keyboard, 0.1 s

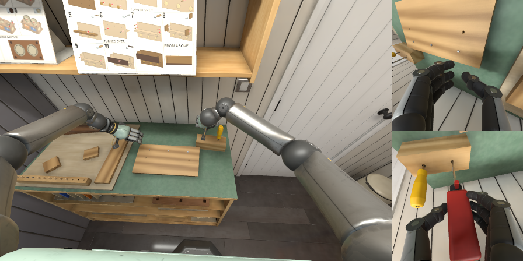R 59 565 576, 3 77 64, -99 -8 14, 35, tips 0 -25 143, 23 26 146, 0 27 147, -23 27 146. L -336 647 522, 52 83 20, -85 49 17, 13, tips 0 17 145, 23 -15 146, 0 -14 146, -23 -14 146. Base. Head 2 47. Camera 1640, 0 73 68, 100 0 0

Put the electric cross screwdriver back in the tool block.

R> d1 f2 x15
